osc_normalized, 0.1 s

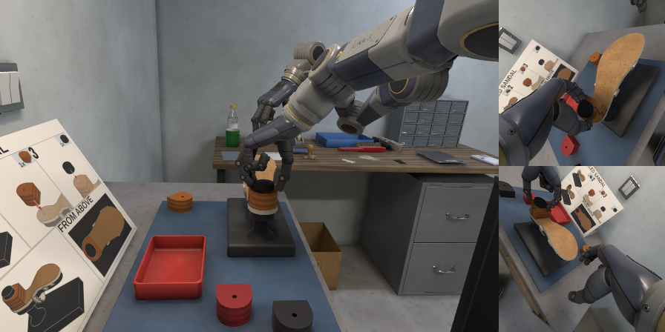R 407 -287 1079, 0 0 -100, 88 48 0, 69, tips 15 5 125, 24 89 125, 6 89 125, -10 40 67, -21 39 60. L 458 -27 1037, 0 1 -100, -88 48 0, 43, tips 14 -18 125, 24 -76 125, 7 -76 125, -10 -40 66, -22 -40 58. Base. Camera 538 547 1252, -8 -95 -31, -100 7 4

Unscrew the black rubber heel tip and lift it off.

[0.000, 0.000, 0.000, 0.000, 0.000, 0.000, -0.44, 0.000, 0.000, 0.000, 0.000, 0.000, 0.000, 0.000, 0.000, 0.000, 0.000, 0.000, 0.000, 0.000, 0.000, 0.000, -0.001, 0.002, -0.002, 0.004, 0.001, -0.220, 0.10, 0.000, 0.000, 0.000, 0.000, 0.000, 0.000, 0.000, 0.000, 0.000, 0.000, 0.000, 0.000, 0.000, 0.000, 0.000, 0.000, 0.000, 0.000]
